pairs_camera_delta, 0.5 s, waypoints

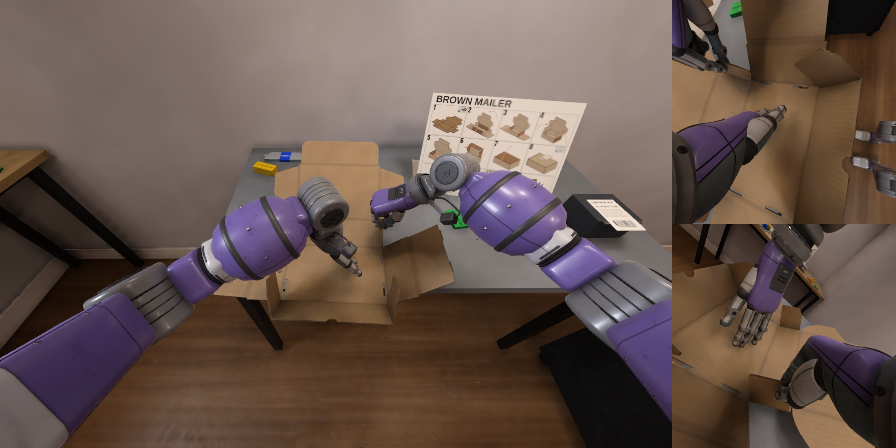R 120 3 614, 3 51 86, -98 -13 11, 0, tips 14 41 124, 16 53 125, 6 45 63, -10 43 56. L -28 131 543, -41 83 37, -60 7 -80, 27, tips 55 -104 75, 27 -143 97, 9 -149 106, -18 -145 97. Base. Head 0 49. Camera 1370, 0 -66 -75

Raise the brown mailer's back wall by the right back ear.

R: position x=-1 y=+51 z=-18 rotation rx=-0.6 ry=-0.2 rz=-0.1 thumb thumb_x=+4 thumb_y=+21 thumb_z=-9 index index_x=+4 index_y=-21 index_z=-10 middle middle_x=+0 middle_y=+0 middle_z=+0 ring ring_x=+0 ring_y=+0 ring_z=+0 | L: position x=-5 y=+8 z=+3 rotation rx=-3.0 ry=-2.3 rz=+1.5 grip=-3 thumb thumb_x=+0 thumb_y=+0 thumb_z=+0 index index_x=+0 index_y=+0 index_z=+0 middle middle_x=-5 middle_y=+6 middle_z=+6
